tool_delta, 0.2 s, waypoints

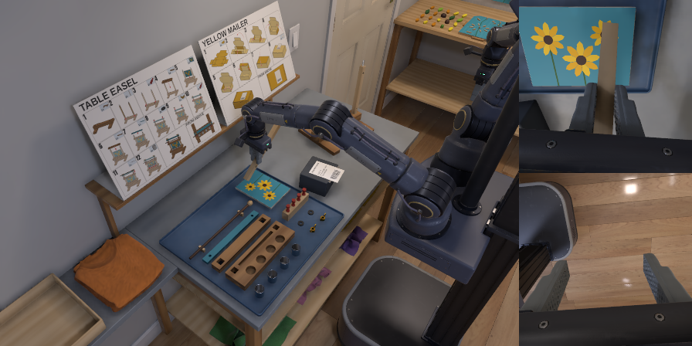R 831 876 1376, 0 100 0, 62 0 79, 76. L -12 1019 1157, 2 100 6, -73 -3 68, 17. Base. Camera 1159, 0 69 73, 100 0 0

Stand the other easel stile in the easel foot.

R500502501500500500500 L499500500500500500483 B500440499
